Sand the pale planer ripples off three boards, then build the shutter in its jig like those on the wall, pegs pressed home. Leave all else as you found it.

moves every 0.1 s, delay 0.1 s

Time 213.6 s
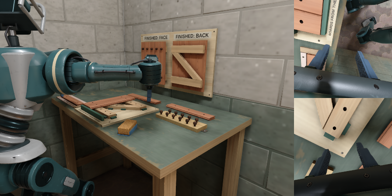C515 R507573519495599513515488598060e502525438 L393565510500600500424500435060e326519546

R543501492496519499500
R543501492497518499500
R543501492497518500500
R543501492496519500500
R543501492496519500500e501498519 Le500500499
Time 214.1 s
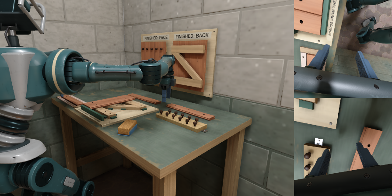C515 R529573515498600508545493589060e503526442 L393565510500600500424500435060e327519546

R543501492496518499500
R542500493497518499500
R539501493497517500500
R531501494497513500500
R521500497498509499500
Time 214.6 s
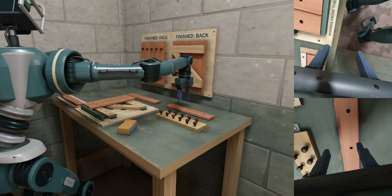C515 R552574511499600502573499569060e502525455 L393565510500600500424500435060e327519546

R510500499499505499500
R503500500
hold
hold
R500509500500499500513
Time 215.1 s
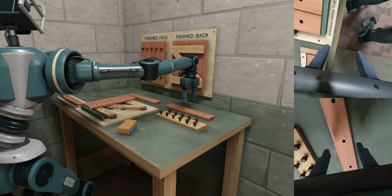C515 R557574510500600500578500562060e501525461 L393565510500600500424500435060e327519546

R500519499
R500525499
R500526499
R500523500
R500519500
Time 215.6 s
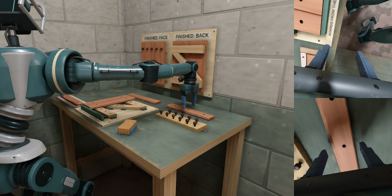C515 R557585510500600500578500563073e501529461 L393565510500600500424500435060e327519546

R500511500
hold
hold
hold
R500500500500499500460
R500500500500499500460
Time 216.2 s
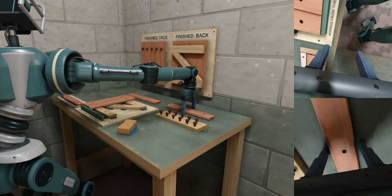C515 R557589510500600500578500563073e501530461 L393565510500600500424500435060e327519546

R500500500500500500460
R500500500500500500460
R500500500500500500460
R500500500500500500490
R500495500500500500490
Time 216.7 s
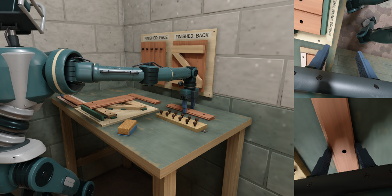C515 R557589510500600500577500563056e501530461 L393565510500600500424500435060e327519546

R500485500500500500490
R498472501
R496459501
R490459501500497500500
R482470503500491500500
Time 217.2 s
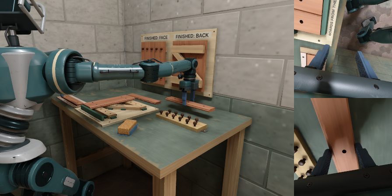C515 R555573510500600500576500565055e502525458 L393565510500600500424500435060e327519546

R475483505500486500500
R470491505500484500500
R466496505500482500500
R464499505500482501500
R464500506500482501500
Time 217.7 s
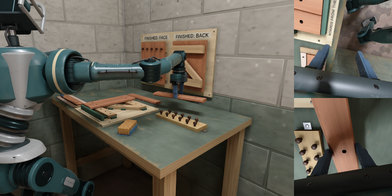C515 R541568512501600500556500583055e503525450 L393565510500600500424500435060e327519546

R464500506500482501500
R464500506500482501500
R464500506500482501500
R464499506500482500500
R464499506500482500500
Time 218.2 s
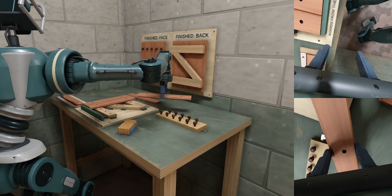C515 R519568515501600500522500598055e503525444 L393565510500600500424500435060e327519546

R464499506500482501500
R464500506500482501500
R464500506500482500500
R464499506500482500500
R463499506500482501500
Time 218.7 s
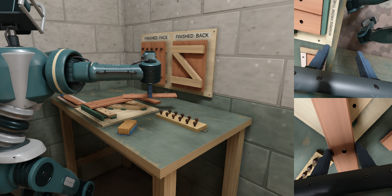C515 R499568518501600500488500599055e503525445 L393565510500600500424500435060e327519546

R463500506500482501500e500498509 Le499500500
R464500506500482500500e501498511
R464499506500482500500e500499514
R464499506500482501500e500501515
R464499506500482501500e499501517
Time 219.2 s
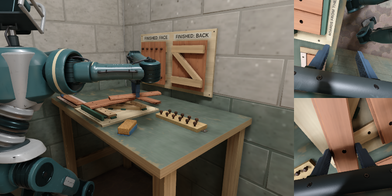C515 R482568521500600500459500591055e503525450 L393565510500600500424500435060e327519546

R466501506500483500500e499500518
R469504505500484500500
R477510504500488500500 L500500500
R488516502
R496515500
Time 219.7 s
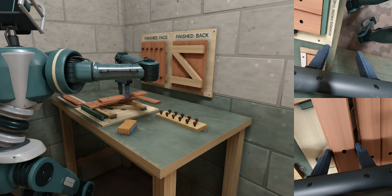C515 R466573523501600500435500576055e502526459 L393565510500600500424500435060e327519546

hold
R500501500
hold
hold
R494502495500499500500
R488504490
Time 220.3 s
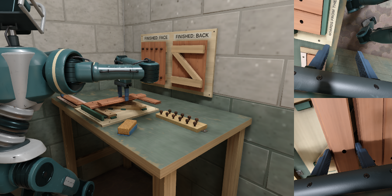C515 R465575522500600500435500576055e502527458 L393565510500600500424500435060e327519546

R486506488
R488508490
R492511494500499501500
R497512497
R499509499500500500500
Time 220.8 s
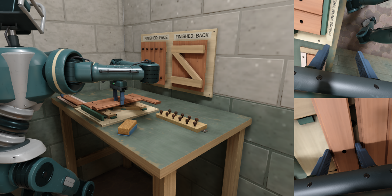C515 R460579518500600500434500575055e502528457 L393565510500600500424500435060e327519546

R498505498
R496502498
R497500497
R497500498
hold
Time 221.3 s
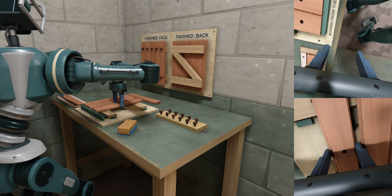C515 R459581518500600500435500576055e502528457 L393565510500600500424500435060e327519546

hold
R500499500500500500500
hold
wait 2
R499500500500500500510
R499500500500500500505
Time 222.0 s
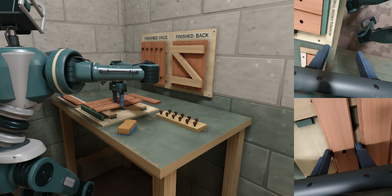C515 R459581518500600500435500576057e502528457 L393565510500600500424500435060e326519546

R500500500
hold
R500500500502500502500
R501498500507500507500
R501496500512500511500
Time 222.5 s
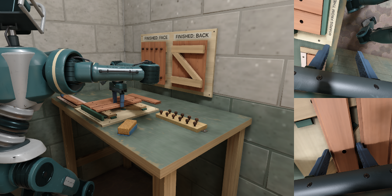C515 R459581518498600503435497576060e502528456 L393565510500600500424500435060e327519546

R501496499514500512500
R499497500512500509500
R496498504506500505500
R493499507
R492500508
